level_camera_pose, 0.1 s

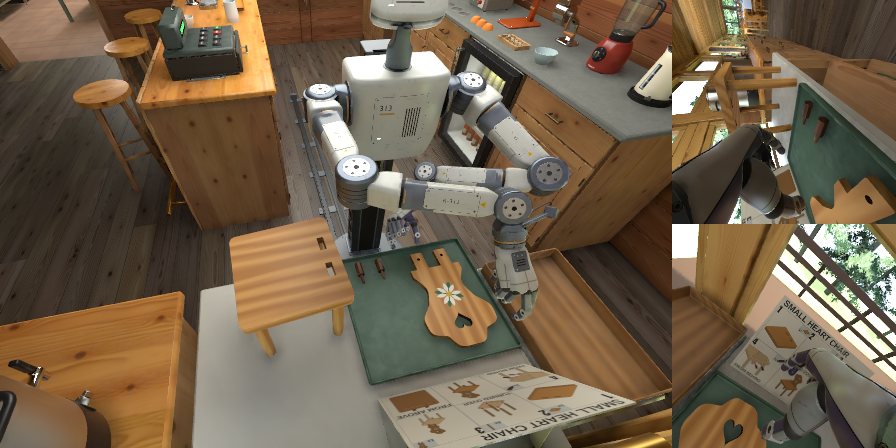R 391 662 356, 0 100 0, 23 0 -97, 80, tips 15 0 125, 23 95 126, 6 96 125, -10 40 66, -21 39 59. L 210 793 607, 17 64 -75, 97 0 23, 44, tips 15 -5 124, 15 -83 125, 6 -44 74, -10 -40 66, -22 -39 60. Base. Camera 916, 0 76 65, 100 1 0
R598665339500600500523500403080t500500500i500500500m500500500r500500500l500500500 L553698402517564425597500523044t500500500i500500500m500500500r500500500l500500500 B500500500

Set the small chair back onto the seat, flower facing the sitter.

R598680339500600500523500403066t500512500i501495500m500492500r500500499l500500499 L544702402517564425597500523028t500487500i500510500r500500499
